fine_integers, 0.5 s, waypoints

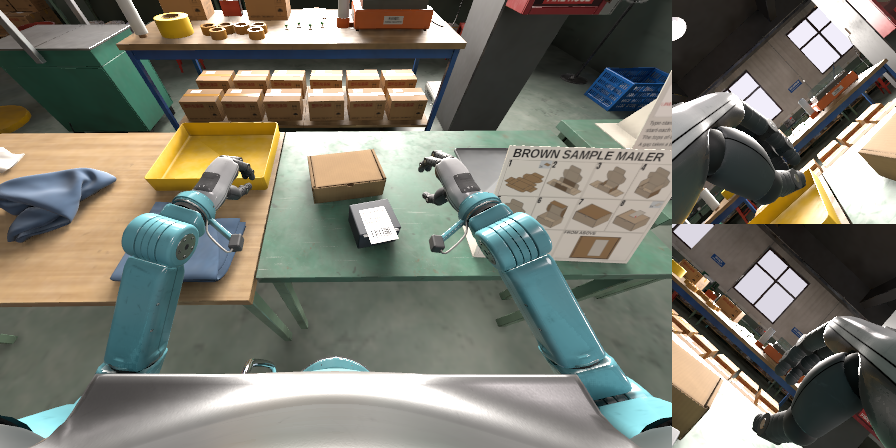R 503 -202 1023, 66 12 -74, 73 13 67, 44, tips 15 17 124, 21 76 125, 4 76 125. L 505 200 1023, 66 -12 -74, -73 13 -67, 6, tips 15 -36 124, 21 -57 125, 4 -57 126. Base. Head 0 54. Camera 132 0 1378, 58 0 -81, 0 -100 0
50307,-20176,102319,16536,19643,7588,4381,1526,1703,12415,2065,7573,12506,419,7595,12500,50461,19984,102289,-16473,19728,-7586,611,1534,-3611,12417,2109,-5704,12490,412,-5739,12556,0,0,0,15,9500

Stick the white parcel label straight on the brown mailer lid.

36444,-14534,96115,15267,19288,8909,4439,1492,1679,12378,2063,7501,12532,417,7633,12523,50470,19987,102285,-16475,19728,-7587,627,1517,-3644,12382,2112,-5724,12497,414,-5741,12602,-8,-13,0,-5,9489
